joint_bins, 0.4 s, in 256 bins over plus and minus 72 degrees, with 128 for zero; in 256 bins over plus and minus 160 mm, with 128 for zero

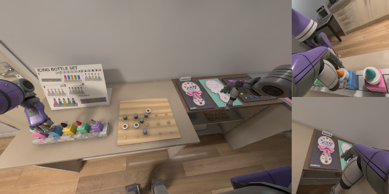R joints 110 104 -111 127 50 -64 62, 332 -450 1062, 0 0 -100, 88 -48 0, 96, tips 15 -12 123, 21 106 124, 4 106 125, -13 107 122. L joints 83 47 -105 36 114 -103 -168, 383 458 939, 0 0 -100, 89 45 0, 27, tips 15 -25 124, 24 -67 125, 6 -67 125, -10 -42 56. Torso joints 536. Base. Camera 85 -12 1429, 65 -10 -75, -15 -99 0

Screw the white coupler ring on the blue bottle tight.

128 128 128 128 128 128 128 255 128 128 128 128 128 128 128 128 128 128 128 128 123 133 138 124 140 131 153 83 128 138 130 128 121 129 128 122 130 128 129 128 128 128 128 128
